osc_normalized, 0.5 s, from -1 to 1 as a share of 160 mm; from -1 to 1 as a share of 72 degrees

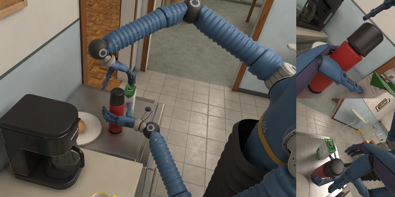R 748 -165 248, 0 0 -100, -75 -66 0, 116, tips 15 -27 139, 24 111 143, 6 111 142, -11 112 137. L 753 -202 86, 64 -77 0, -77 -64 0, 116, tips 15 26 139, 23 -111 142, 6 -111 142, -11 -112 137. Camera 463 827 958, 10 -80 -60, -97 -21 12

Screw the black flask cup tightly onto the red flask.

[-0.244, -0.200, 0.382, 0.000, 0.000, 0.000, -1.00, 0.000, 0.000, 0.000, 0.000, 0.000, 0.000, 0.000, 0.000, 0.000, 0.000, 0.000, 0.000, -0.280, 0.413, 0.045, 0.000, 0.000, 0.000, -1.00, -0.002, 0.013, -0.002, 0.000, 0.000, 0.000, 0.000, 0.000, 0.000, 0.000, 0.000, 0.000]
